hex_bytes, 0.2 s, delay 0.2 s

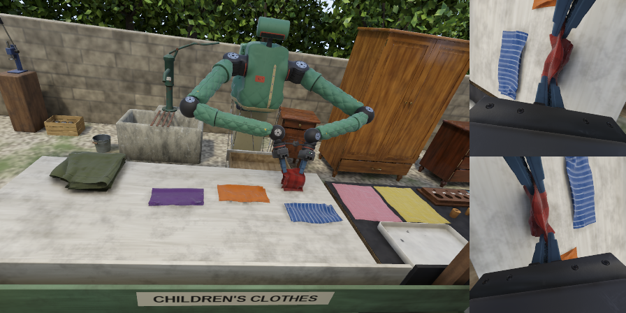R 355 665 1101, 30 84 -46, 7 -50 -86, 4. L 450 665 1108, -21 84 -50, -7 50 86, 3. Base. Camera 1565, 6 48 87, 99 -12 0

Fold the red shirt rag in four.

7FF6E481573E8067CFFFF7F892A8168D4800831FFF800800800
